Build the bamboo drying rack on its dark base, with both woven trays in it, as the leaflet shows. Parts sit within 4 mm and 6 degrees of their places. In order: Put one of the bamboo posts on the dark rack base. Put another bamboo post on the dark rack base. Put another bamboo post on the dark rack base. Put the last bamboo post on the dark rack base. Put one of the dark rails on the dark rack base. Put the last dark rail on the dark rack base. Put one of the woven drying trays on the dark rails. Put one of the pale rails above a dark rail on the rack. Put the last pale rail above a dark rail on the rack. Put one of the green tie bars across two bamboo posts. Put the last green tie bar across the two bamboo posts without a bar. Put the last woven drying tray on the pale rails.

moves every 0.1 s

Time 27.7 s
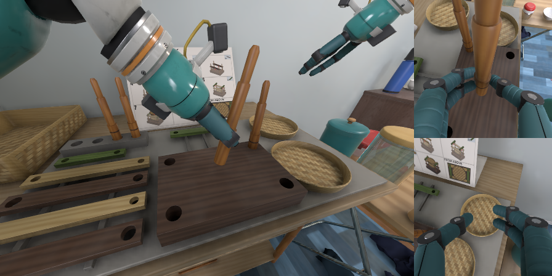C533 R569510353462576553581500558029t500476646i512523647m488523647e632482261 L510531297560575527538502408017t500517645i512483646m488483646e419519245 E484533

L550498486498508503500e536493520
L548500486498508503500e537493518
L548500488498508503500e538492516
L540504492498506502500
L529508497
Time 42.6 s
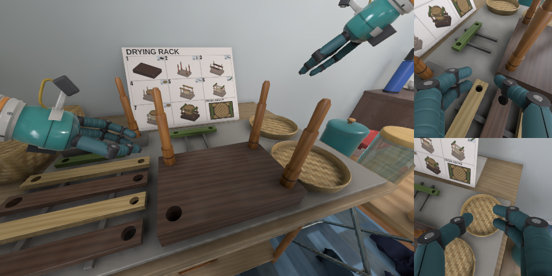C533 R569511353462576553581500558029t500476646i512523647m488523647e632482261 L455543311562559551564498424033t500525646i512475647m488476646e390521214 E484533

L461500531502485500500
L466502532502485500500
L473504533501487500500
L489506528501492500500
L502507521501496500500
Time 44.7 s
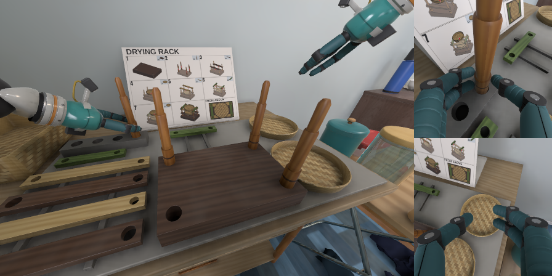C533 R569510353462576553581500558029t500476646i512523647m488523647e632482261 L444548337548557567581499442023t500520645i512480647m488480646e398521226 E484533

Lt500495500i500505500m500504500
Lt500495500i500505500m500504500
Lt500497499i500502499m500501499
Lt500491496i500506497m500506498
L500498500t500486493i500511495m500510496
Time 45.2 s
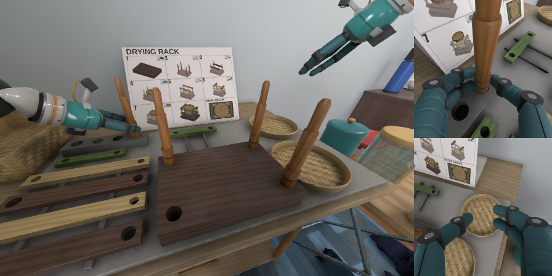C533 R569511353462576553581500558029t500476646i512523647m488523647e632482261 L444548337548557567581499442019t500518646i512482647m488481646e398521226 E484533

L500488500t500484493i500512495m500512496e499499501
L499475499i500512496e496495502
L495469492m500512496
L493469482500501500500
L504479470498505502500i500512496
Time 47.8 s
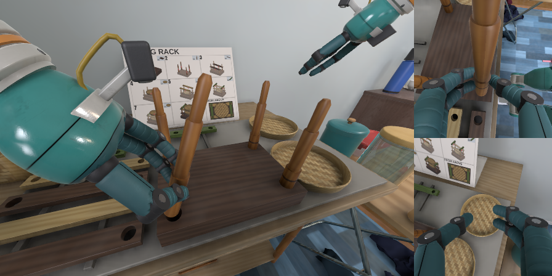C533 R569511353462576553581500558029t500476646i512523647m488523647e632482261 L489536277555581519534500406017t500517645i512483646m488482646e397515232 E484533

L501505500
L502504500
L502503501501500499500
L498502500502500493500e496510484
L493502498504500488500
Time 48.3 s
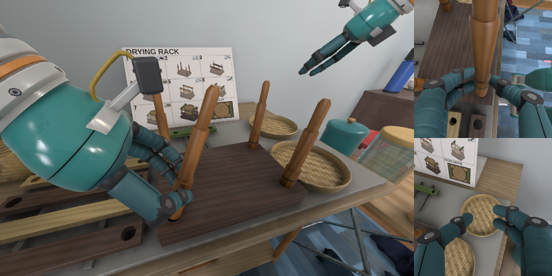C533 R569511353462576553581500558029t500476646i512523647m488523647e632482261 L490539277557580520533500406017t500516645i512483646m488482646e397517230 E484533

L491504496505500485500
L491505496506500485500
L492506497505500488500
L493506498503500491500
L496504499502500495500
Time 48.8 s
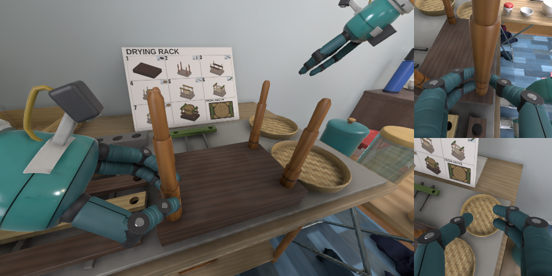C533 R569510353462576553581500558029t500476646i512523647m488523647e632482261 L486541276574562526534500406017t500516645i512483646m488482646e391523211 E484533

L499501499501500498500
L500500500
hold
L500501500
L500506500
L500512500
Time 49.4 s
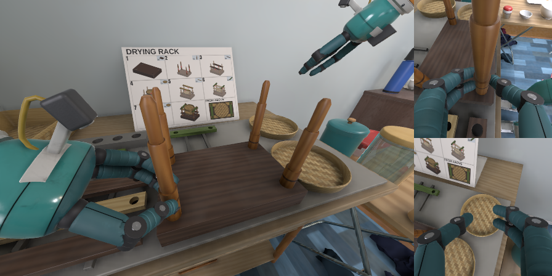C533 R569510353462576553581500558029t500476646i512523647m488523647e632482261 L486541276575561527534500406017t500516645i512483646m488482646e391524209 E484533

L500513500
L500510499
L500506500
hold
hold
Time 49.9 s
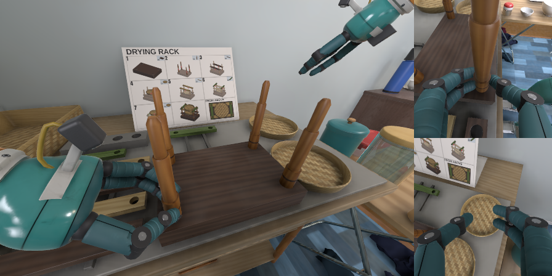C533 R569510353462576553581500558029t500476646i512523647m488523647e632482261 L486546276575560527534500406017t500517645i512483646m488482646e391525208 E484533

hold
Lt500493497i500506498m500506498
Lt500500501i500501500m500501500
Lt500501500i500498500m500498500
Lt500502500i500497500m500497500
Lt500503499i500496500m500496500
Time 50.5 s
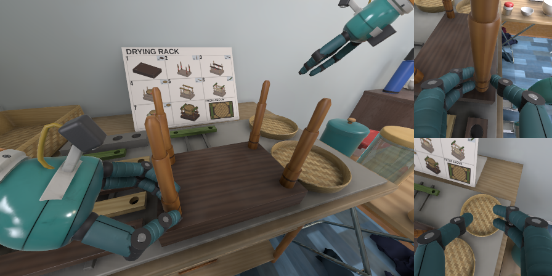C533 R569510353462576553581500558029t500476646i512523647m488523647e632482261 L485547276575561527534500406022t500519645i512481646m488480646e391525207 E484533

Lt500508500i500493500m500493500
Lm500495500
Lm500496500
Li500498500
Lt500501500
L495498498t500501500
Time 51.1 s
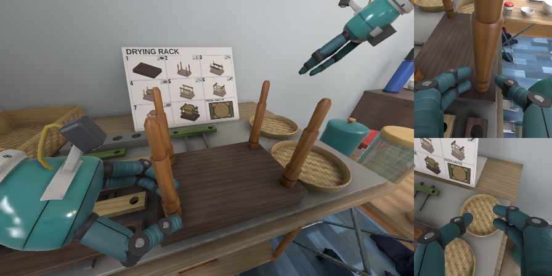C533 R569510353462576553581500558029t500476646i512523647m488523647e632482261 L486547276575561527534500406036t500527645i512474646m488474646e391525207 E484533

L485494494
L475491495499501503500
L468491499497501507500
L467492506496501512500
L471495510495501515500
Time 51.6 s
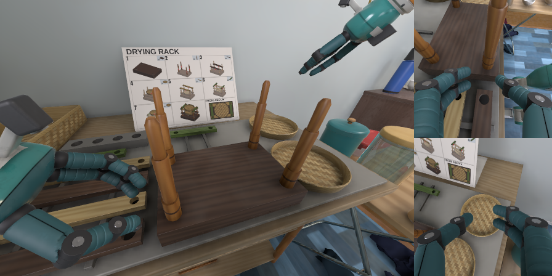C533 R569510353462576553581500558029t500476646i512523647m488523647e632482261 L472543275568569524533500405037t500527645i512474646m488474646e383515207 E484533

L474496513494501516500
L475497513494501516500
L474497513495501517500
L474497513495501517500
L474497513494501517500
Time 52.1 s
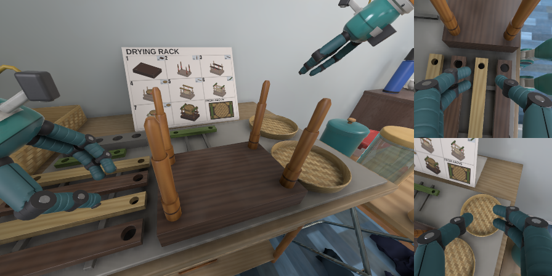C533 R569510353462576553581500558029t500476646i512523647m488523647e632482261 L457542282544589515531501405037t500527645i512474646m488474646e381503220 E484533

L474497514494502517500
L475497514494502517500
L475498513495501517500
L476503512495501516500
L478511511495501515500
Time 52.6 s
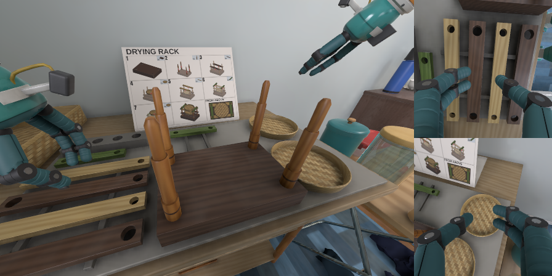C533 R569510353462576553581500558029t500476646i512523647m488523647e632482261 L443541288517598505528500404037t500527645i512474646m488474646e384494233 E484533

L484518509496501511500
L492521505499500506500
L498516501500500502500
L500508500
hold
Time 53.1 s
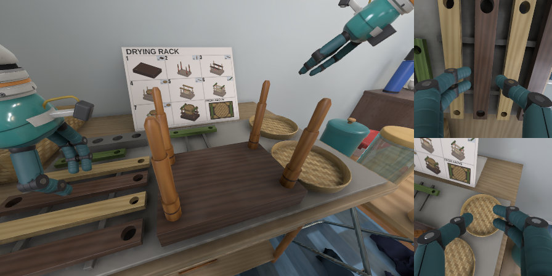C533 R569510353462576553581500558029t500476646i512523647m488523647e632482261 L437550292504600500527499404037t500527645i512474646m488474646e387495236 E484533

hold
hold
L500507498
L499513498501500500500e500510494
L500515498
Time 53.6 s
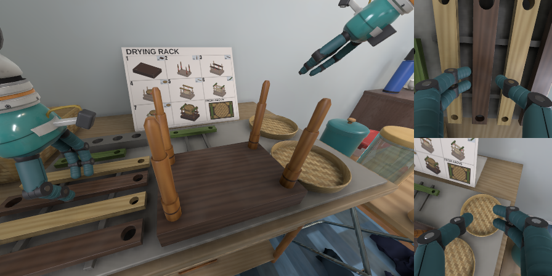C533 R569510353462576553581500558029t500476646i512523647m488523647e632482261 L437554291504600501527500404037t500527645i512474646m488474646e387497234 E484533

L500513499
L500512500
L500510500
L500506500
hold
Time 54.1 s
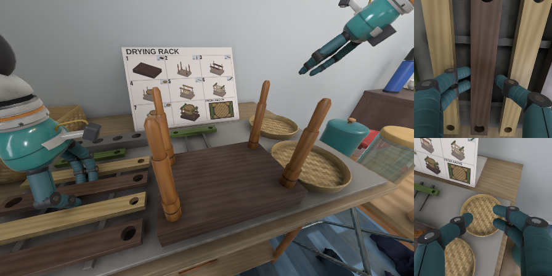C533 R569510353462576553581500558029t500476646i512523647m488523647e632482261 L437558291504600501527500404036t500527645i512474646m488474646e387500233 E484533

hold
Lt500496500i500504500m500503500
Lt500495500i500505500m500504500
hold
Lt500499500i500501500m500499500
Lt500490497i500508498m500507499
Lt500479492i500516495m500515496
L500498500t500472487i500522491m500522492
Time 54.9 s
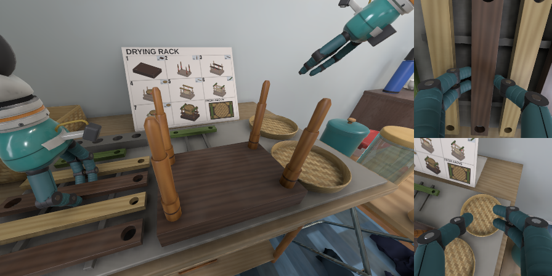C533 R569510353462576553581500558029t500476646i512523647m488523647e632482261 L437558291504600501527500404028t500522645i512477647m488477646e387500233 E484533

L500487500
L500474500t500473488i500523492m500522492
L500460500i500523492
L500451500
L500446500
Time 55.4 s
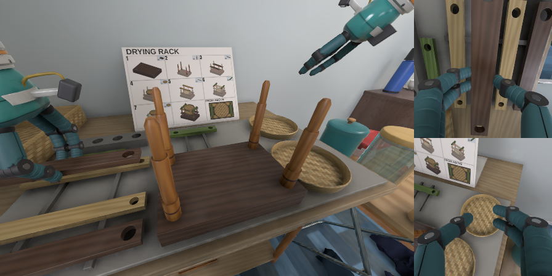C533 R569510353462576553581500558029t500476646i512523647m488523647e632482261 L437539291504600501527500404028t500522645i512477646m488477646e385492236 E484533

L500446500e495465508
L501445500e495455508
L504446501e498453508
L513450504e506456513
L524456508e515464520
